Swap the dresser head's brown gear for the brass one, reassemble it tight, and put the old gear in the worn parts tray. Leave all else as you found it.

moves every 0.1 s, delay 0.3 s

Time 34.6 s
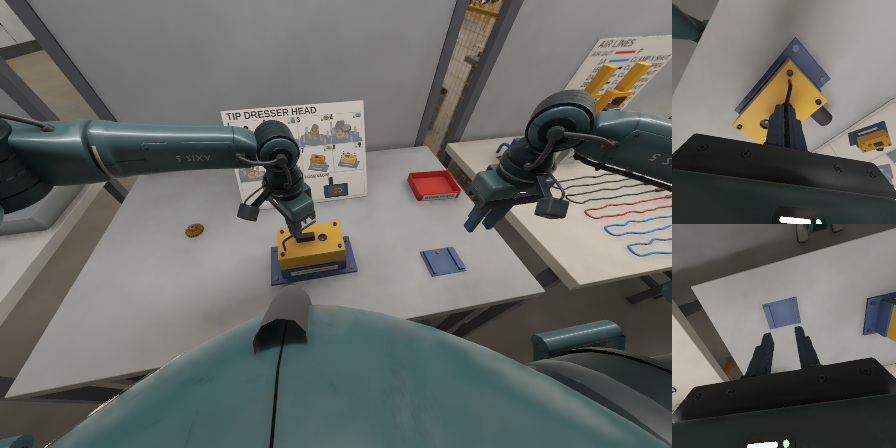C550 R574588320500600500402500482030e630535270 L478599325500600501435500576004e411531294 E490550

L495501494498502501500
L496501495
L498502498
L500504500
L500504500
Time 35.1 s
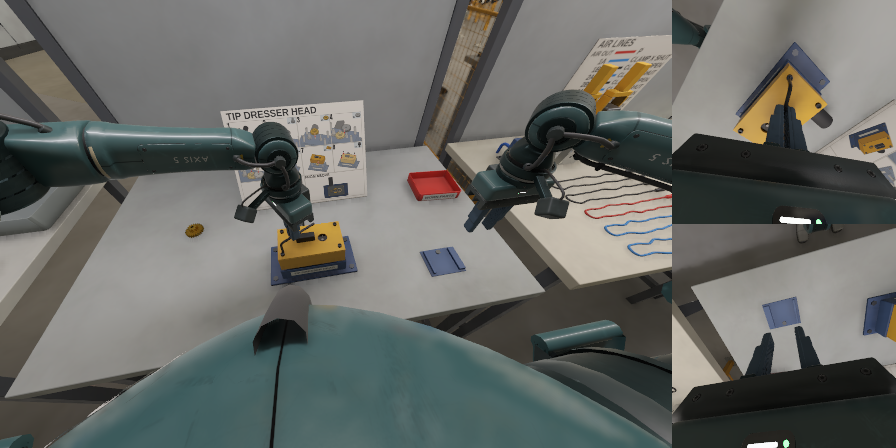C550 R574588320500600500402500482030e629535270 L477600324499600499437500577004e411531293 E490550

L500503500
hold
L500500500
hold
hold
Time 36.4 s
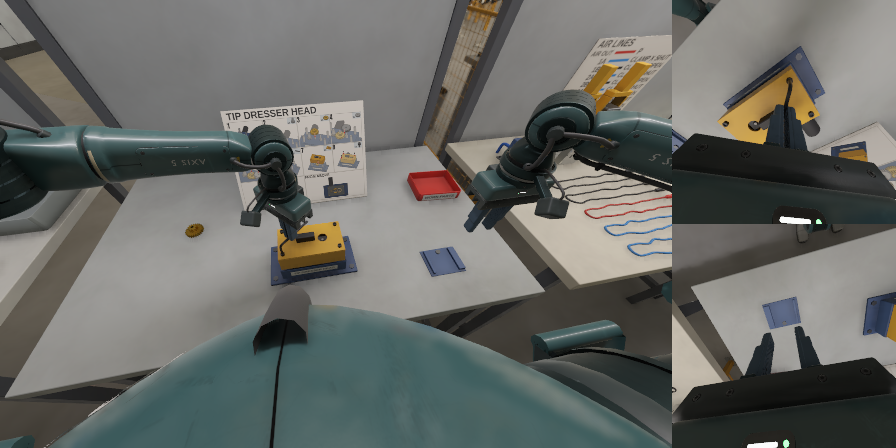C550 R574588320500600500402500482030e629535270 L475601325500600499420500561004e409532292 E490550

L483501492500440501500
L485501489499440501500
L488501486499440500500
L491501483500440500500
L495500482500439501500e491496493
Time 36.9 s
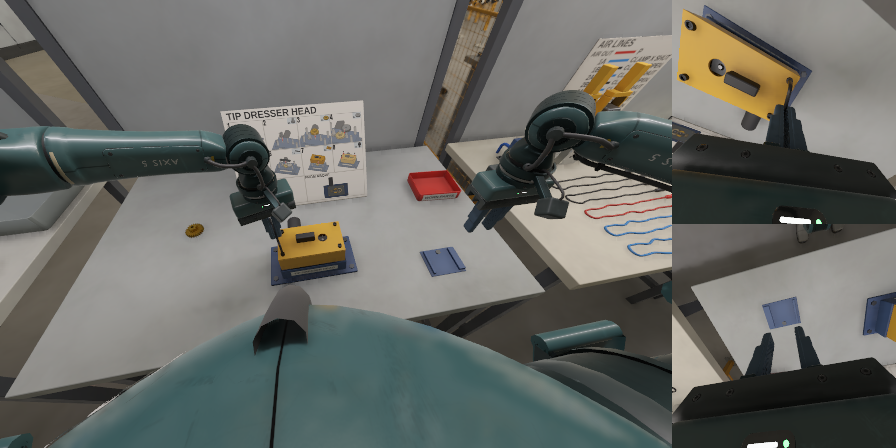C550 R574588320500600500402500482030e629535270 L466601326501600500410501457004e402530288 E490550

L499500481499440501500e494494495
L504501482499440500500e498496498
L507501483499440500500
L511501485500439500500
L514500487500439500500
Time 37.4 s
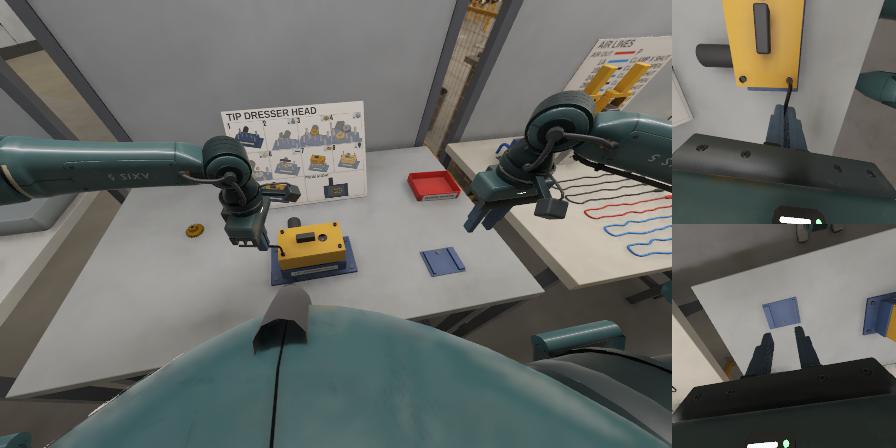C550 R574588320500600500402500482030e630535270 L462601318501600501497501400004e396529284 E490550

L516500491500440500500
L518500494500440499500e513498509
L518500499500440499500
L519500502500439499500
L517500507500440500500
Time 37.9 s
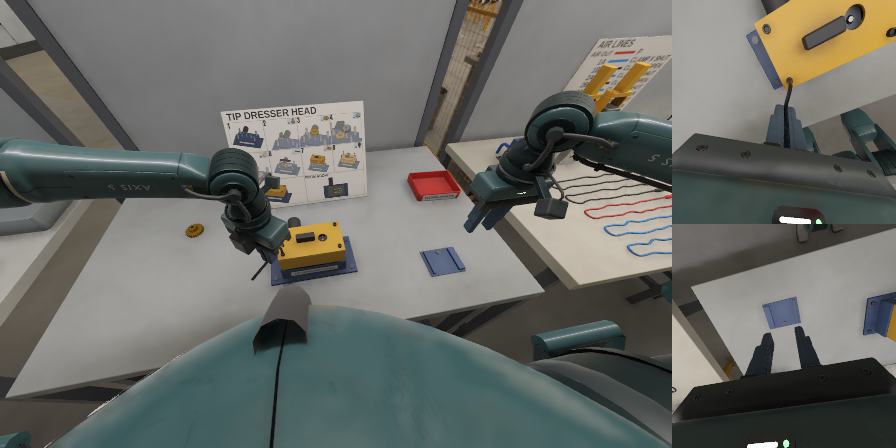C550 R574588320500600500402500482030e629535270 L467601310499600502593501462004e398529286 E490550

L515500509500444500500
L509500507501464500500
L503500503501486500500
hold
L500500500
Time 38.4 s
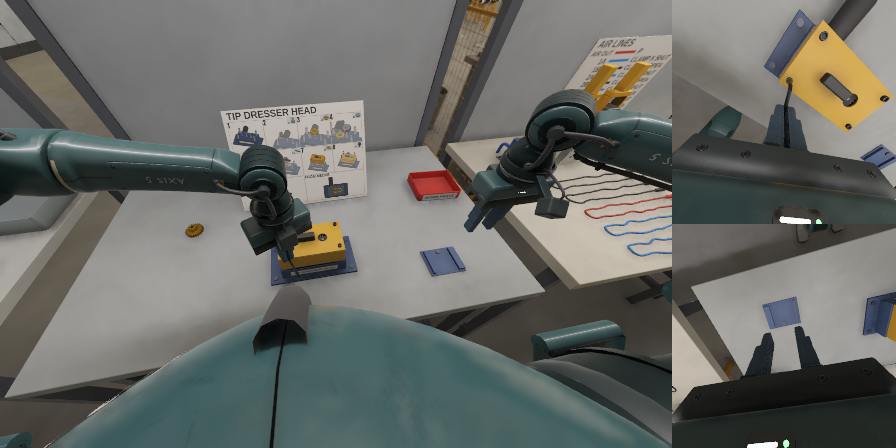C550 R574588320500600500402500482030e629535270 L475601311499600500583501556004e406529291 E490550

L500500500500501500500
L499500499500505500500
L498500498500509500500
L499495498500507499500
L500490499500507499500
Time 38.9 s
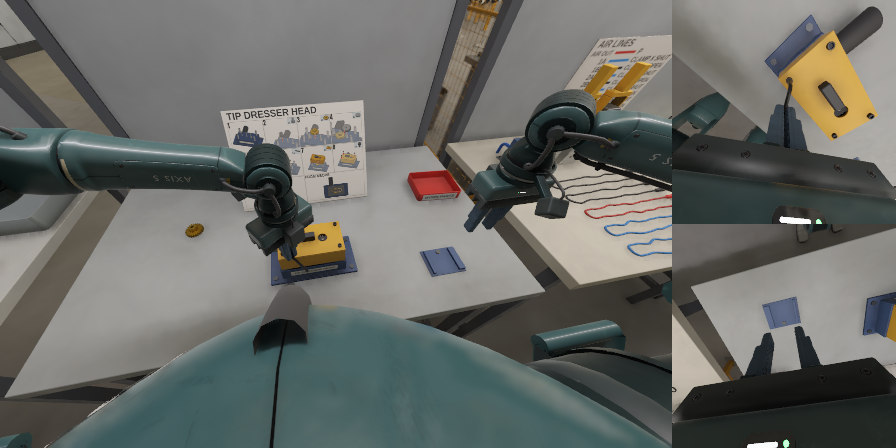C550 R574588320500600500402500482030e629535270 L477601312499600501569501572004e407529291 E490550

L503485501500524500500
L506484504500545500500e506490502
L511489507500556500500
L515496509500558500500
L517500509500559500500
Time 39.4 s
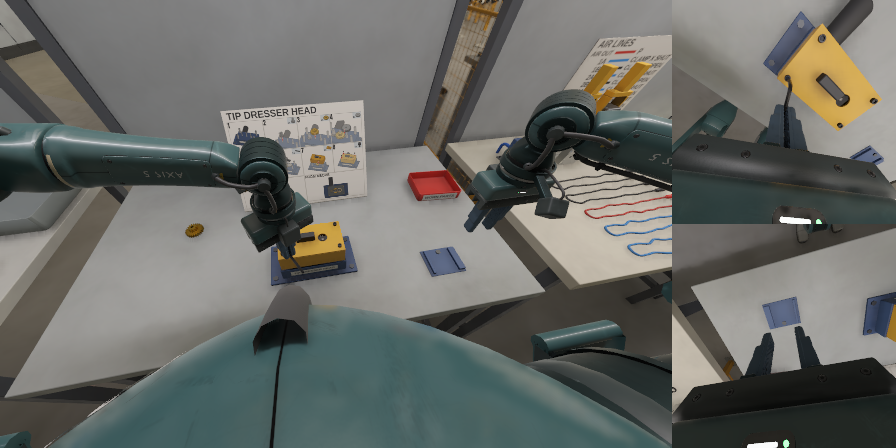C550 R574588320500600500402500482030e630535270 L477597311499600501583500555004e406528291 E490550

L518500510500559500500
L517500510500559500500
L518500510500559499500
L518500510500559499500
L517500509500559500500e517502506
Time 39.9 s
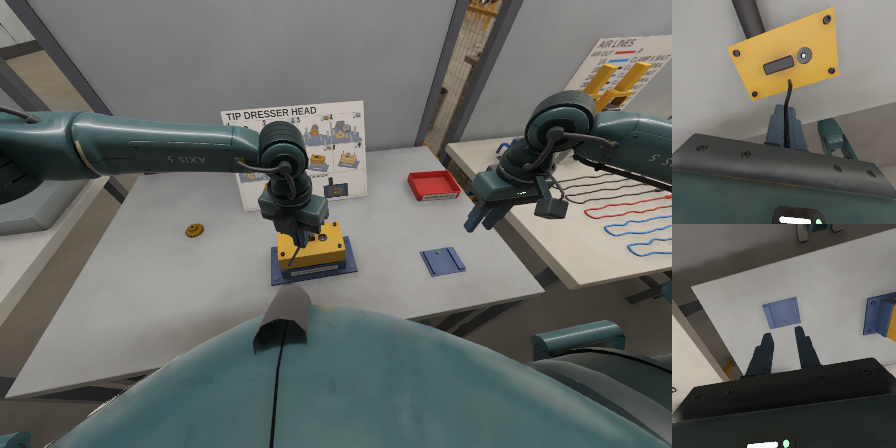C550 R574588320500600500402500482030e629535270 L484595316500600501590501456004e413528294 E490550

L517500509500559500500e519500506
L518500510500559500500
L518500510500559499500
L517500510500558499500
L517500509500559500500
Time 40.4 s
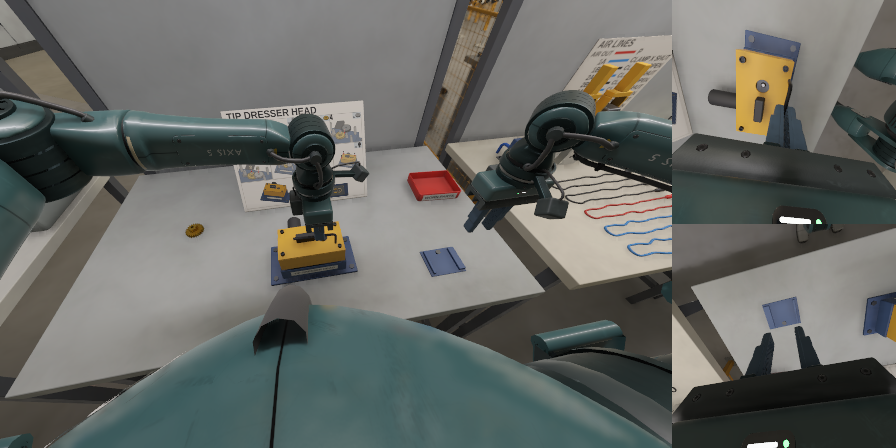C550 R574588320500600500402500482030e629535270 L493595321501600500504500400004e422530298 E490550

L517500509500559500500
L517500510500559500500
L518500510500559500500
L518500510500559500500
L516501509500559500500
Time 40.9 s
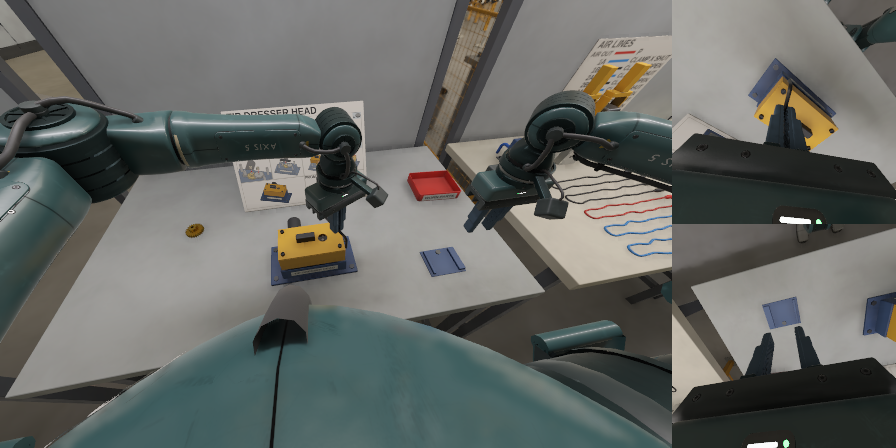C550 R574588320500600500402500482030e629535270 L503595326500600499414500448004e432532300 E490550

L513505508500559499500
L509510505500555499500
L504508503500535500500
L501504501500514500500
L500500500
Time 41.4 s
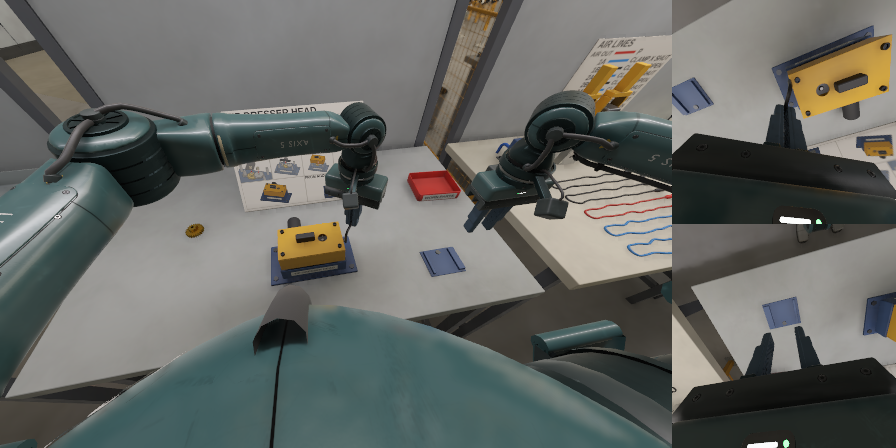C550 R574588320500600500402500482030e629535270 L511596331499600499414500550004e443534301 E490550

hold
hold
hold
L496503496501502500500
L493505493501503500500
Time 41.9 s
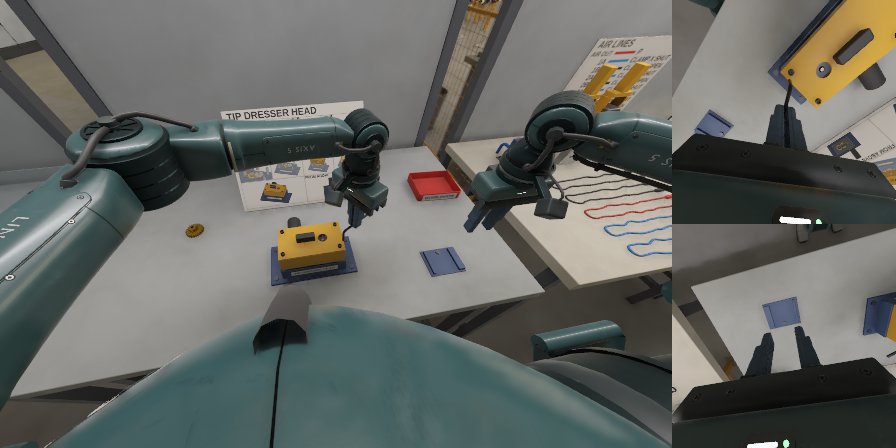C550 R574588320500600500402500482030e629535270 L512598331499600499434500575004e444536301 E490550

L495505494
L498504498500501500500
L500504500
L500504500
L500503500
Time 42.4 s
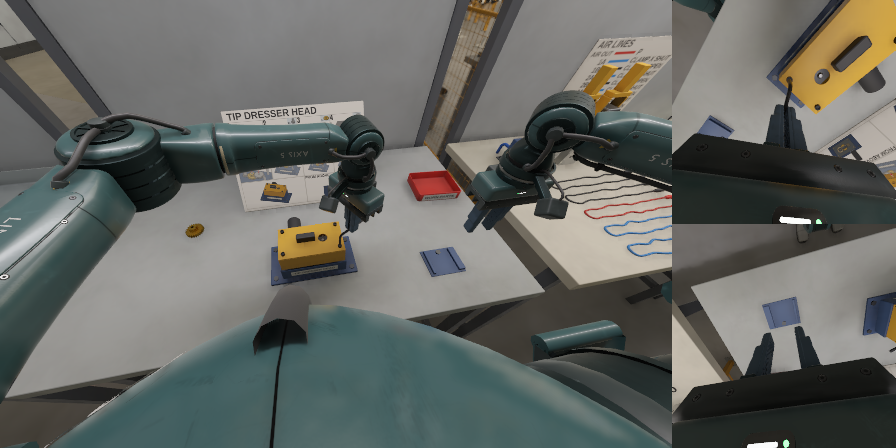C550 R574588320500600500402500482030e630535270 L511599329500600500436500577004e442536301 E490550

hold
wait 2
L500501500
L499502500500496500500
L494502504500475500500
L489501508500453500500
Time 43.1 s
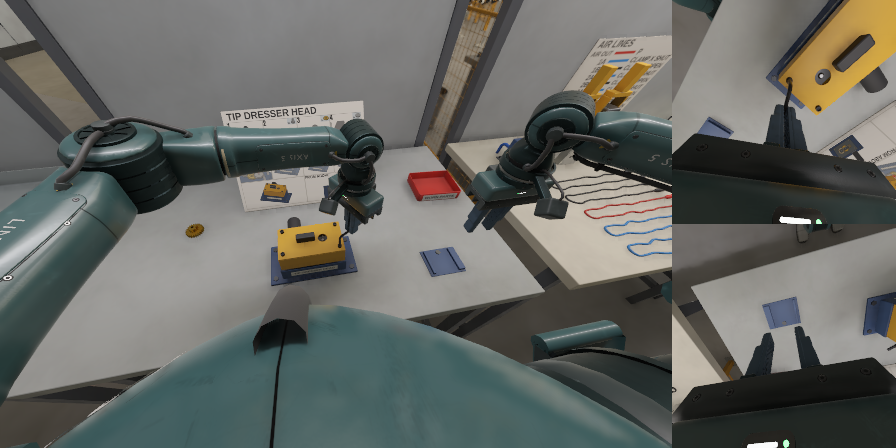C550 R574588320500600500402500482030e629535270 L510601329499600500436500577004e442537301 E490550

L484500507500442500500
L482500504500440500500
L482500500500440500500
L482500496500440500500
L484500492499440501500
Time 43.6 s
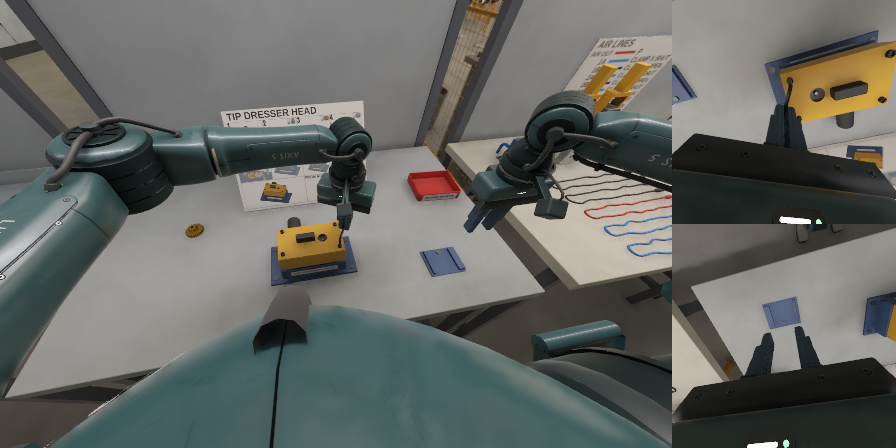C550 R574588320500600500402500482030e629535270 L507601332500600500405500531004e439537301 E490550

L486500489499440501500e483494497
L489500486500440500500
L492500484500439500500
L496500482499439500500
L499500482499440500500
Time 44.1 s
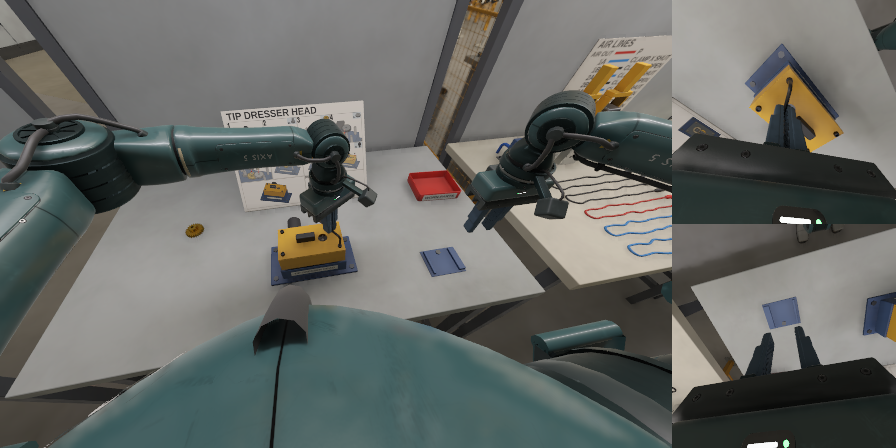C550 R574588320500600500402500482030e630535270 L497601329500600500437501423004e430536299 E490550

L503500482500440500500
L507500483500440500500
L511500485500439500500
L513500488500439500500
L516500491500440499500
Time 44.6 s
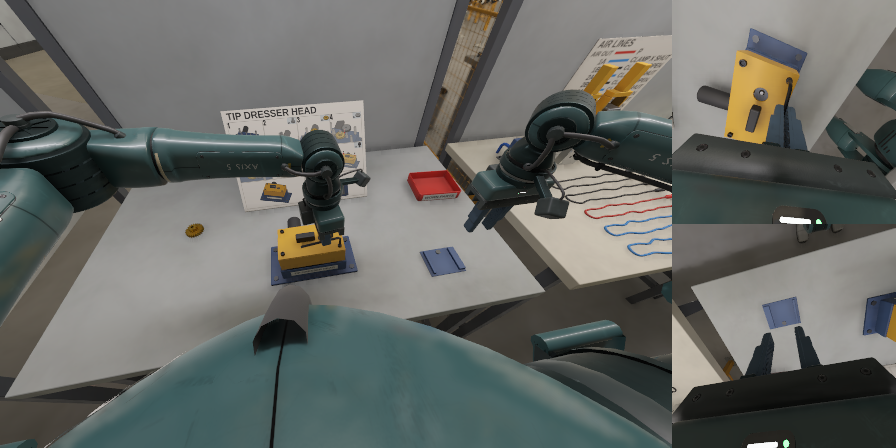C550 R574588320500600500402500482030e630535270 L496601320500600501540501408004e425534298 E490550

L517500495500440499500
L518500499500439499500
L518500502500439500500
L517500506501439500500e517498503
L514500508501444500500
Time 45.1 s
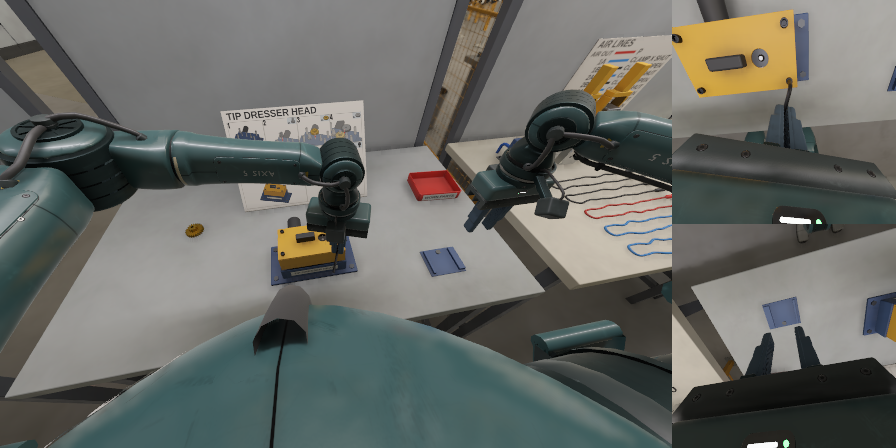C550 R574588320500600500402500482030e630535270 L503601315499600501600501494004e430535300 E490550

L508500506501464499500
L503500503
hold
L500500500500500500500
hold
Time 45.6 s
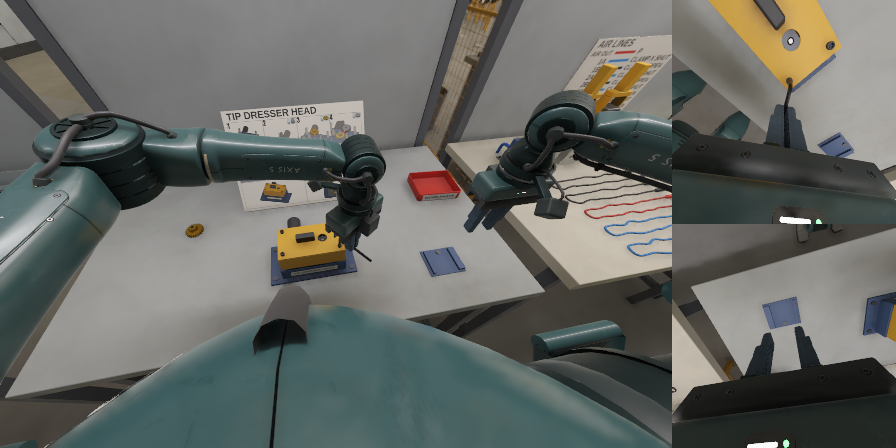C550 R574588320500600500402500482030e629535270 L510601318499600501569500573004e438535301 E490550

L500500500500501500500
L499500499500505500500
L498499498500508500500
L499495498500507500500
L499490500500507500500
L496485502500523500500
L491484506499543500500
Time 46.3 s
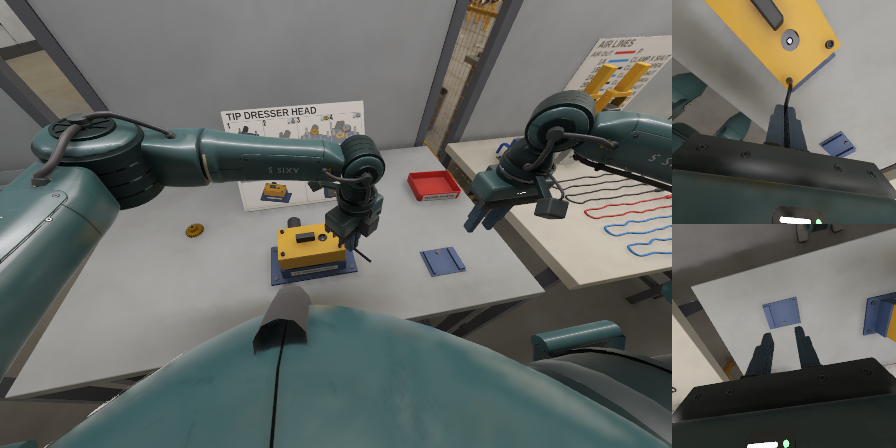C550 R574588320500600500402500482030e629535270 L510601318500600501572500570004e437535301 E490550

L483489511499554500500
L477496515500556500500
L474500517500556500500
L473500517500557500500
L473500517500557500500
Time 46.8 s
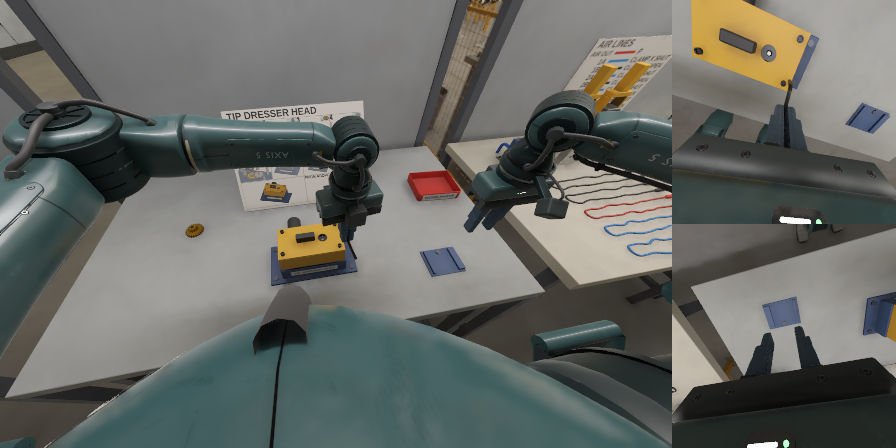C550 R574588320500600500402500482030e629535270 L506595320500600500598500521004e434532300 E490550

L473500517500557500500
L473500517499557500500
L472500518500557500500
L473500518500556500500
L473500517500556500500
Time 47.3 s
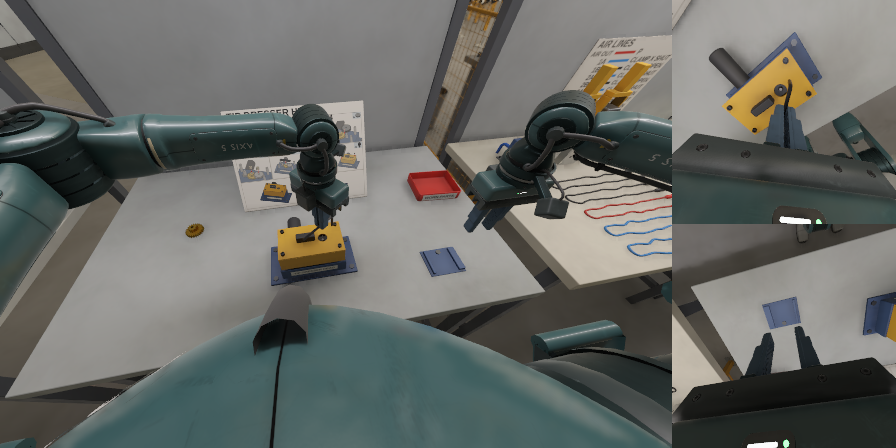C550 R574588320500600500402500482030e629535270 L493594328500600501576500435004e423533298 E490550

L473500517500557500500
L473500517500557500500
L474500517500557500500
L474501517500557500500
L479506513500556500500
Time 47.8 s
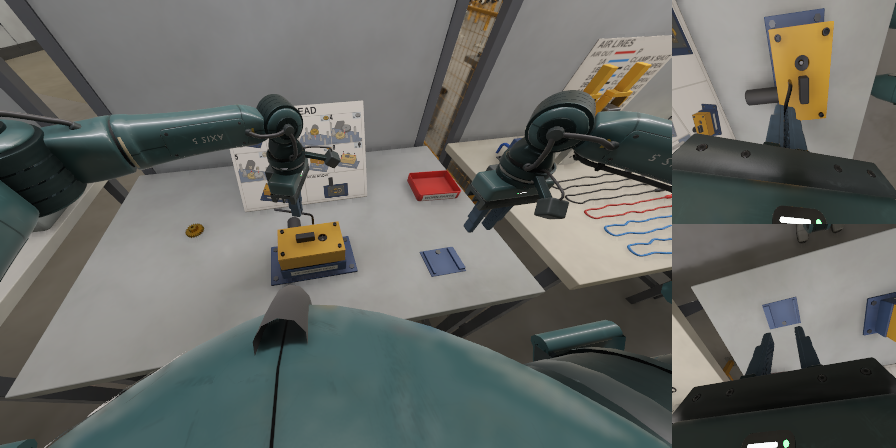C550 R574588320500600500402500482030e629535270 L479594337500600500483500401004e415534295 E490550

L486510509500553500500
L494508504500534500500
L498503502500513500500
L500500500
hold
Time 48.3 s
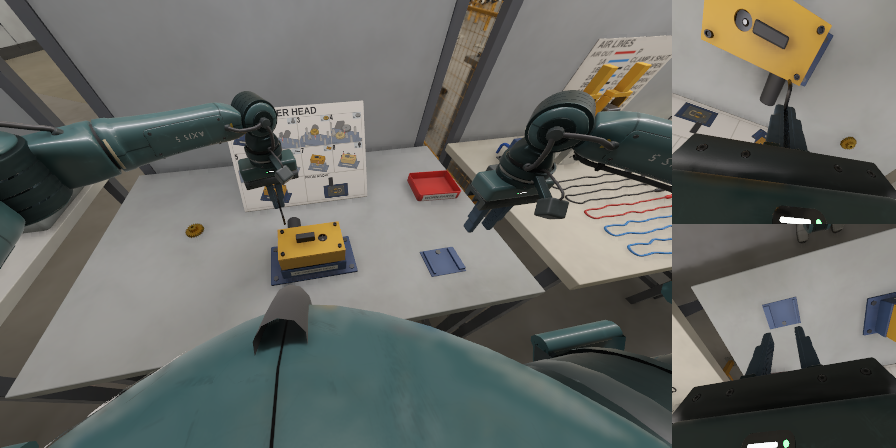C550 R574588320500600500402500482030e630535270 L466597345500600500404500471004e411536294 E490550

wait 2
L501504495499501500500
L502507492497501499500
L501507493
L500504498
L500504500
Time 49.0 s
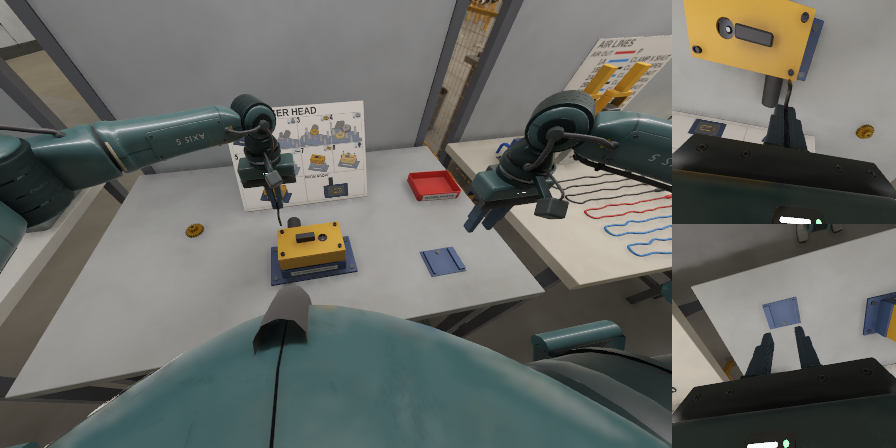C550 R574588320500600500402500482030e629535270 L465598345500600499401500483004e411537294 E490550

L500504500
hold
L500501500
hold
hold
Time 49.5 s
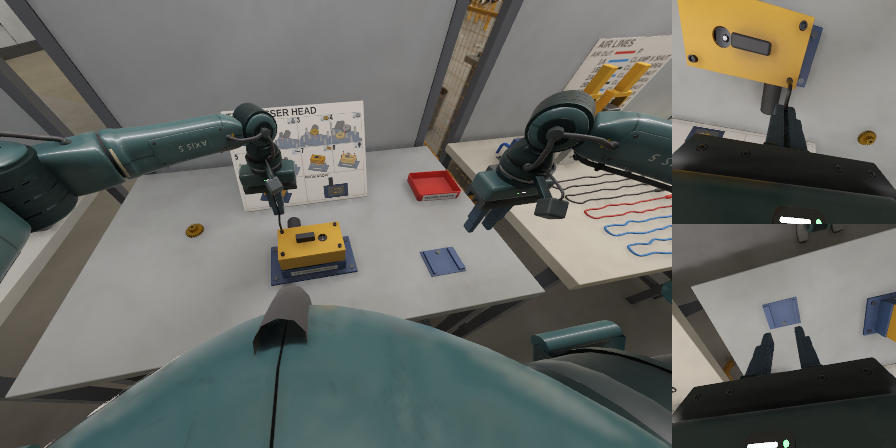C550 R574588320500600500402500482030e629535270 L466601343501600497401501483004e411538293 E490550

L500501500
L499501500500496500500
L493501497500476500500
L487500494500454500500e484496492
L486500490500442500500
L488500487500440501500
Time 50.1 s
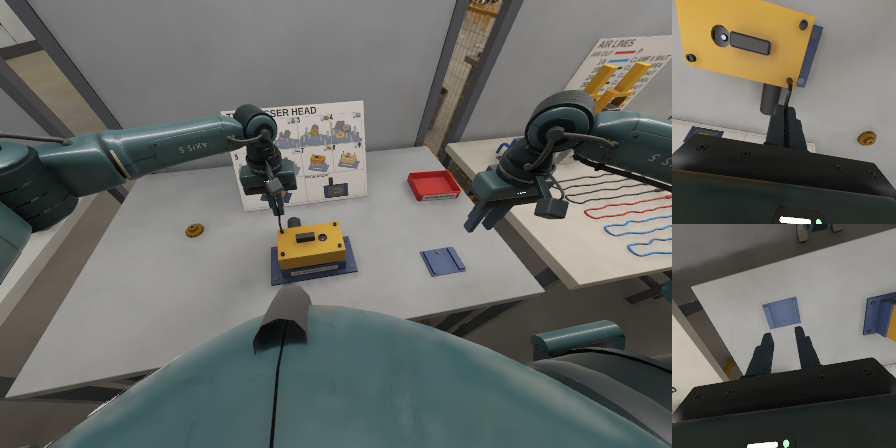C550 R574588320500600500402500482030e629535270 L466601343501600497402500481004e411539293 E490550

L491500484500440501500
L494500483499440500500
L498500482499439499500
L502500482500439500500
L507500483500440500500
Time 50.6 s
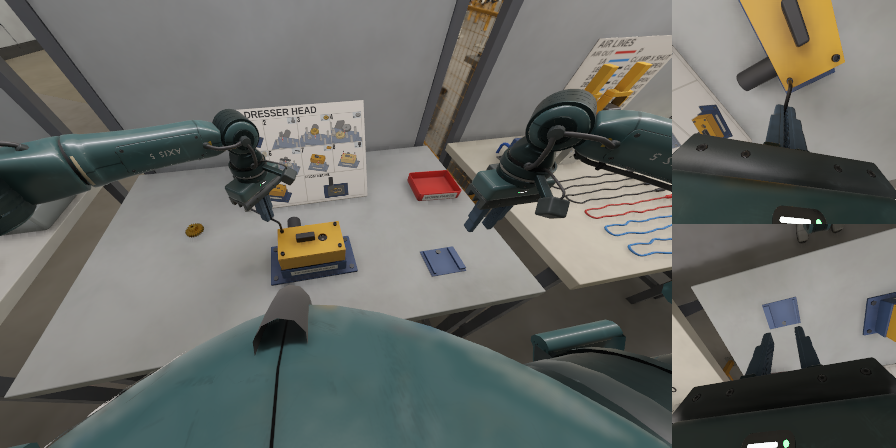C550 R574588320500600500402500482030e630535270 L460601339502600500450501413004e402537289 E490550

L510500485499440500500
L513500487500440499500e504498503
L515500490500439500500
L517500494500439500500
L518500498500439500500
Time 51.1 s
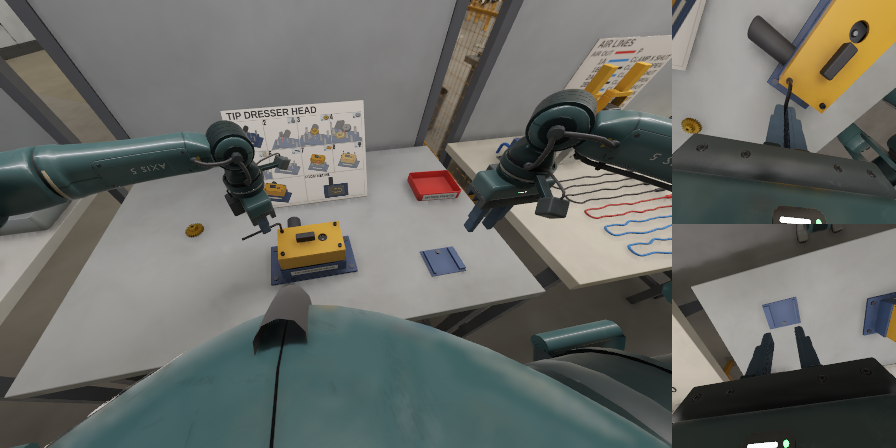C550 R574588320500600500402500482030e630535270 L460601330502600503555502416004e398537286 E490550

L518500502500440499500
L518500506501440499500
L516500509501440500500
L514500512501439500500
L510500515501440500500
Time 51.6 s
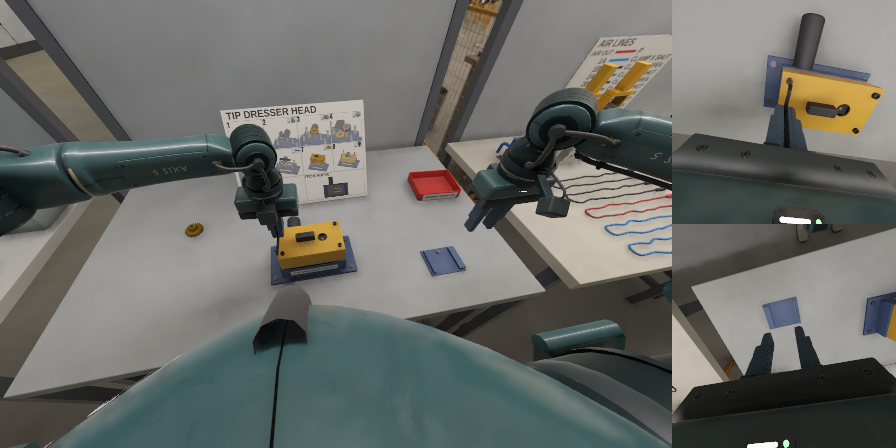C550 R574587320500600500402500482030e629535270 L469600326498600502598501522004e404537290 E490550

L507500517501440500500
L503500518500439500500
L500500517501443500500e511499505
L499500511501464500500
L500500504501487500500
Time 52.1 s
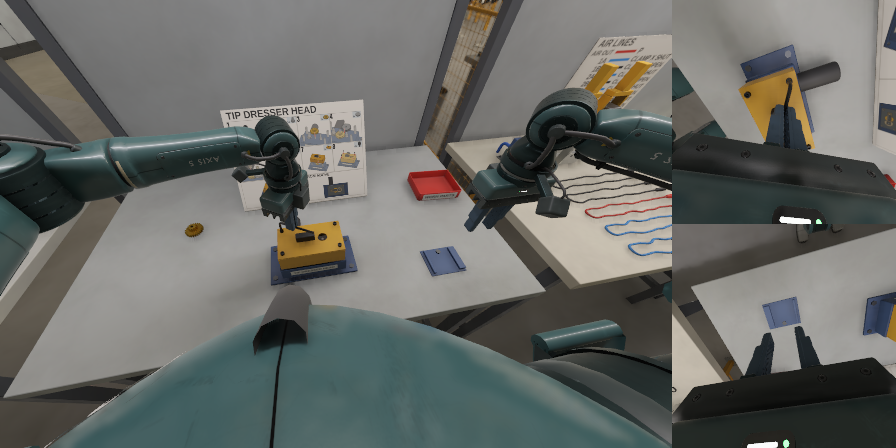C550 R574587320500600500402500482030e629535270 L475600332497600500536501593004e413539294 E490550

hold
hold
L501500499500505500500
R497501500500503500492 L501499497500509500500
R480504501500520500500 L501495498500508500500
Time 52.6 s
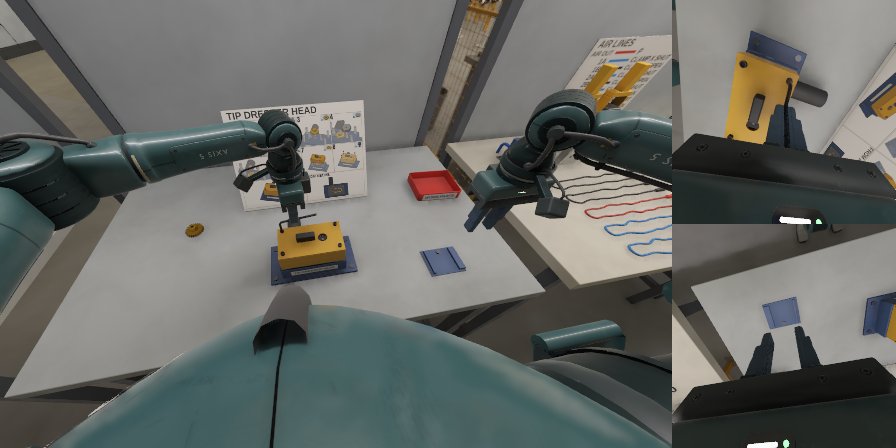C550 R574588320500600500402500482030e630535270 L476601337497600498471501596004e416540295 E490550

R460508503500538501500 L500489499
R449511504500547501500e478501544 L499478500
R446512503500549501500e473501546 L497469498500502500500
R447511502500549500500 L488473491500518499500
R447511502500549501500 L477485483500536499500
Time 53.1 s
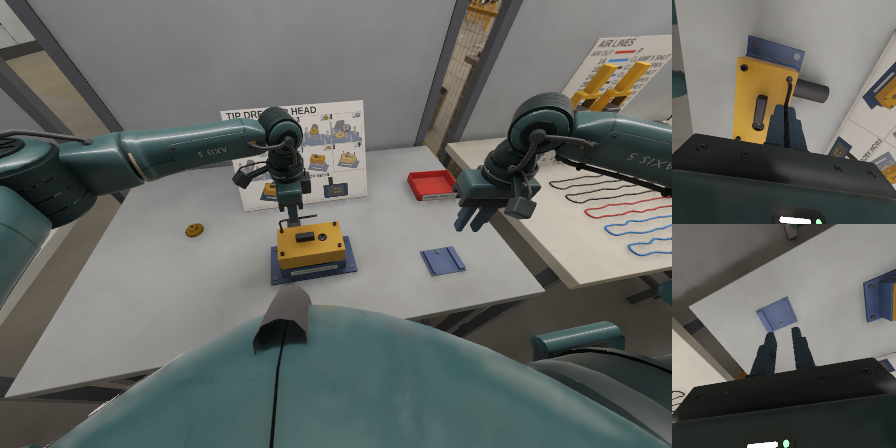C550 R565589321500600500400500510022e626535277 L476599337497600499481500598004e415538296 E490550

R446511503500549501500 L468494478499547499500
R446511504500549501500 L466498475499552500500
R447511503500550501500e455507534 L465500474499555500500
R447511503500550501500e452508530 L465500474499555500500
R447511503500549501500e451508526 L464500474499555499500
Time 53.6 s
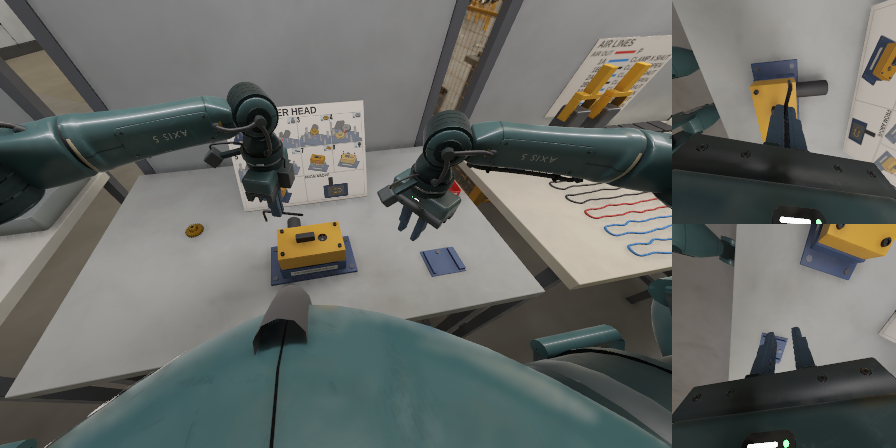C550 R540595322500600500437500578022e609538300 L469589332498600500515500599004e405533290 E490550

R450512502500549501500 L464500474499555499500
R463514502500549500500 L464500473500555500500
R478515501500545500500 L465500473500555500500
R491511500500529501500 L465500473499555500500e473499460
R497504501501512501500 L465499474499555500500e477498459
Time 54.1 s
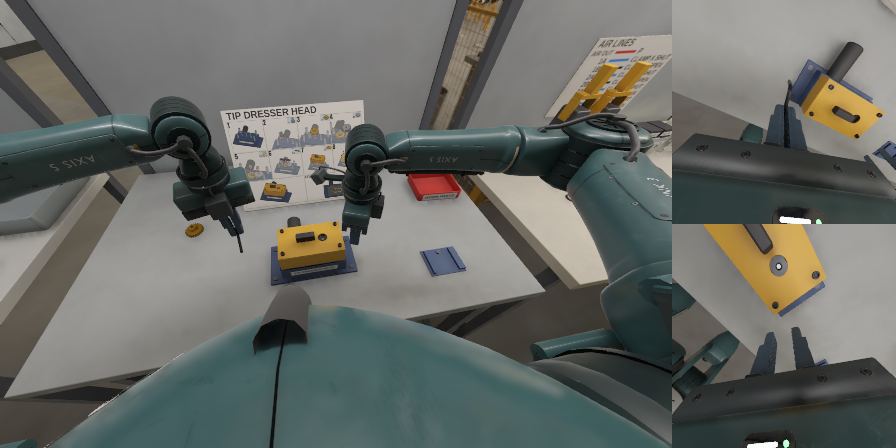C550 R512601323500600500521500598022e584542315 L451588318499600502591500542004e386534275 E490550

L464500473499555500500e480499457
L464500473499556500500e483499455
L464499474499556500500
L465499474500555500500
L465500474500555500500
